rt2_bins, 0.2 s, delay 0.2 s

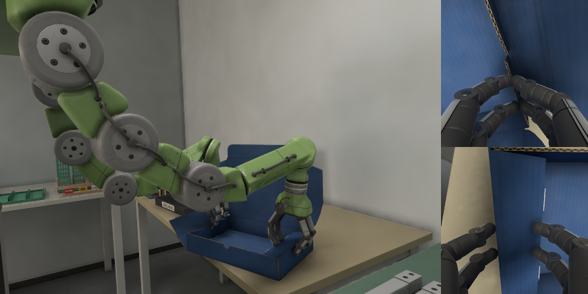R 601 -145 56, -5 13 -99, -36 92 14, 45, tips 18 -30 147, 18 30 146, -18 31 146, -18 -30 146. L 541 147 60, 11 1 -99, -6 100 0, 0, tips 18 2 146, 18 -9 148, -18 1 145, -18 13 147. Base. Camera 58 -738 388, 49 87 -7, 87 -50 -4

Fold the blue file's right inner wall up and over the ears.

0 128 128 128 128 128 128 158 128 128 128 128 128 128 128 128 128 128 128 128 127 128 143 128 128 128 167 128 134 128 128 122 128 128 123 128 128 133 128 128 128 128
